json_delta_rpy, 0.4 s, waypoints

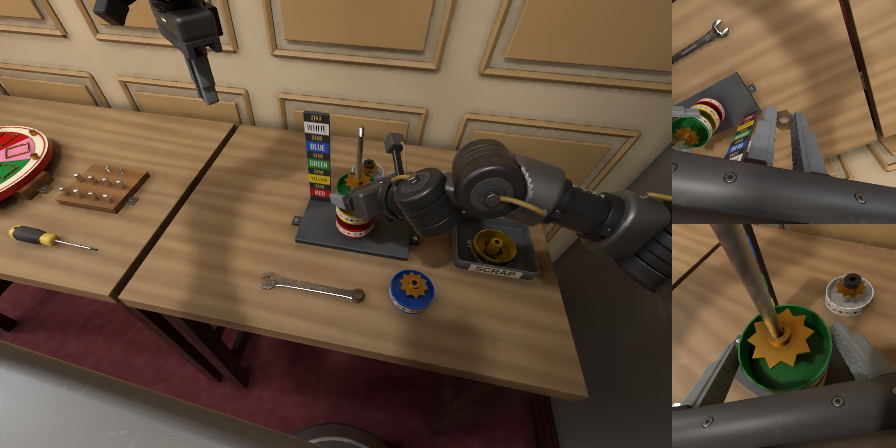R 569 94 135, 59 57 -57, 70 -72 0, 93. L 538 344 317, 0 0 -100, 59 80 0, 16. Base. Head 15 50. Camera 125 20 568, 62 16 -77, 26 -97 0

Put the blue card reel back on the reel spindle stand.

{"right": {"position": {"x": -53.7, "y": -55.5, "z": 2.2}, "rotation": {"roll": 0.1, "pitch": -0.1, "yaw": 4.0}, "grip": 0.99}, "left": {"position": {"x": -0.1, "y": 0.0, "z": 0.1}, "grip": 0.00}}
